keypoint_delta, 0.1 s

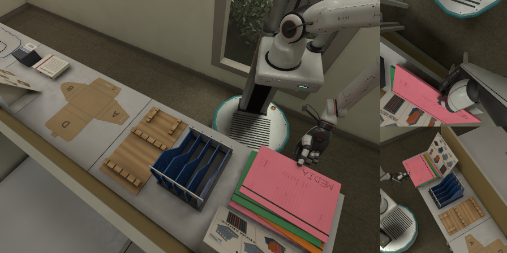R 446 828 273, -54 0 -84, -1 100 0, 3, tips 21 54 176, 33 78 178, 9 78 178, -14 57 90, -30 56 81. Base. Camera 874, -4 86 50, 100 5 0

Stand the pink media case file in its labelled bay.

R501495501500504499500495499t504532486i497483493m498483492r500500496l501501496 B500500500
